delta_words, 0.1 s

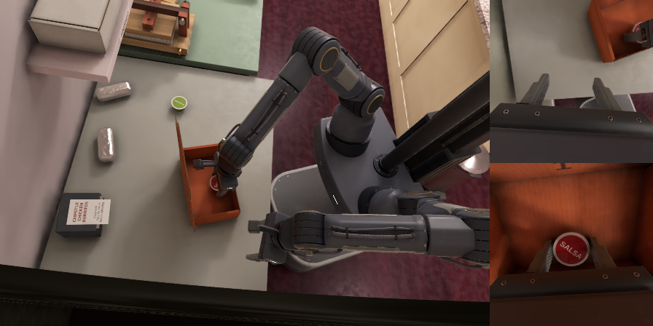R 72 1006 381, -13 99 -3, -22 0 98, 58. L 162 875 177, -34 94 8, 21 0 98, 70. Base. Camera 1027, 14 90 41, 99 -15 0

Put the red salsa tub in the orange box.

R right 0 open 10 L right 0 B500500500
